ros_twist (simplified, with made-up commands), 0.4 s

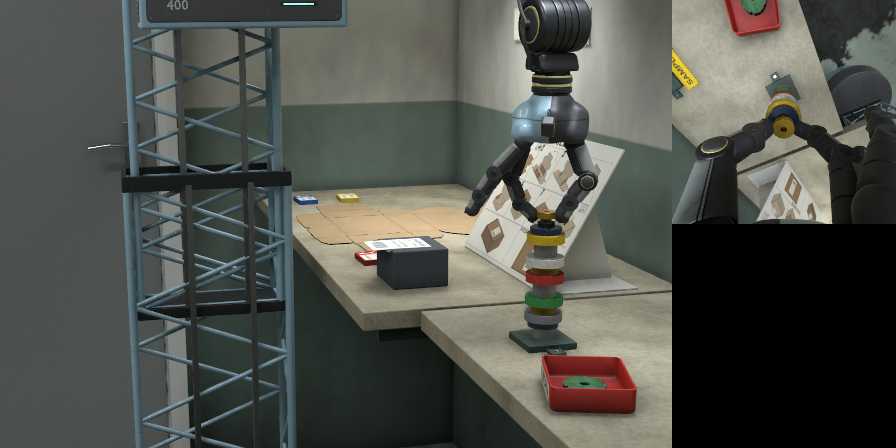R 490 473 216, -1 -1 -100, -48 -88 1, 22, tips 0 -24 175, 30 109 169, 0 21 177, -30 111 168. Base. Camera 1917 -150 511, -96 20 -20, 20 98 -1

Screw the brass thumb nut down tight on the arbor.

twist: {linear: {x: -0.001, y: -0.001, z: -0.001}, angular: {x: 0.00, y: 0.00, z: -0.39}}
gripper: {position: 0.007}
thumb: {thumb_x: 0.000, thumb_y: 0.000, thumb_z: 0.000}
index: {index_x: 0.000, index_y: -0.022, index_z: 0.014}
middle: {middle_x: 0.000, middle_y: 0.000, middle_z: 0.000}
ring: {ring_x: 0.000, ring_y: -0.019, ring_z: 0.011}
cmd_vel: {linear: {x: 0.000, y: 0.000}, angular: {z: 0.000}}
